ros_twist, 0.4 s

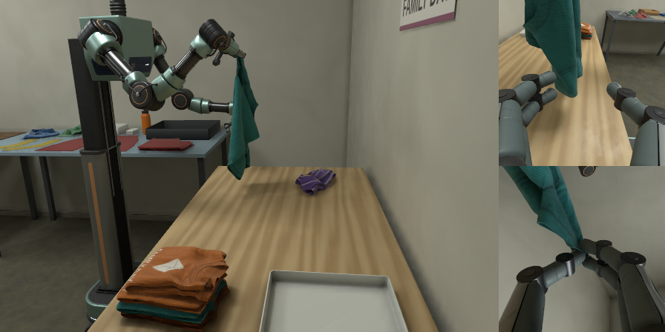R 578 -120 566, 14 95 -27, -87 25 43, 0, tips 0 -4 142, 12 6 145, -12 7 145. L 531 47 236, 1 -96 -27, -100 -1 0, 61, tips 0 39 146, 12 -38 146, -12 -38 146. Base. Camera 874 -1634 565, -16 95 -28, 99 16 -3

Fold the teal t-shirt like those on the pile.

right_twist: {linear: {x: 0.002, y: 0.001, z: 0.001}, angular: {x: -0.03, y: -0.22, z: 0.05}}
right_gripper: {position: 0.000}
right_thumb: {thumb_x: 0.000, thumb_y: 0.000, thumb_z: 0.000}
right_index: {index_x: 0.000, index_y: 0.000, index_z: 0.000}
right_middle: {middle_x: 0.000, middle_y: 0.000, middle_z: 0.000}
left_twist: {linear: {x: 0.000, y: 0.000, z: 0.000}, angular: {x: 0.00, y: 0.00, z: 0.00}}
left_gripper: {position: 0.060}
left_thumb: {thumb_x: 0.000, thumb_y: 0.000, thumb_z: 0.000}
left_index: {index_x: 0.000, index_y: 0.000, index_z: 0.000}
left_middle: {middle_x: 0.000, middle_y: 0.000, middle_z: 0.000}
cmd_vel: {linear: {x: 0.000, y: 0.000}, angular: {z: 0.000}}
